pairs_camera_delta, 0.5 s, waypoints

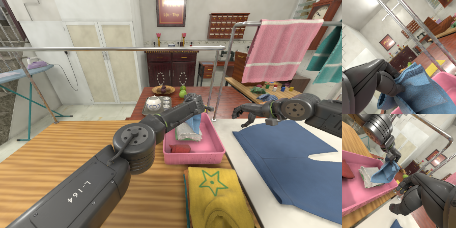R 292 30 536, -14 66 74, -45 -71 55, 35, tips 13 16 104, 18 63 105, 3 64 105, -10 63 102, -24 65 92. L 117 -52 698, 3 41 91, -4 91 -41, 4, tips 10 -28 105, 18 -45 106, 4 -44 107, -11 -42 103, -24 -40 92. Base. Head 0 32. Camera 1289, 0 -85 -53

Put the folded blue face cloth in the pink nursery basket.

R: position x=+0 y=+0 z=+0 grip=-1 thumb thumb_x=+0 thumb_y=-1 thumb_z=+0 index index_x=+0 index_y=+1 index_z=+0 middle middle_x=+0 middle_y=+0 middle_z=+0 ring ring_x=+0 ring_y=+0 ring_z=+0 little little_x=+0 little_y=+0 little_z=+0 | L: position x=-4 y=+6 z=+8 rotation rx=+0.5 ry=+0.0 rz=-0.1 grip=-4 thumb thumb_x=+7 thumb_y=-36 thumb_z=-18 index index_x=-3 index_y=+22 index_z=-11 middle middle_x=+0 middle_y=+13 middle_z=-7 ring ring_x=+1 ring_y=+5 ring_z=-3 little little_x=+0 little_y=+0 little_z=+0 | base forward=+0 left=+0 turn_left=+0.0 | head pan=+0.0 tilt=+0.1
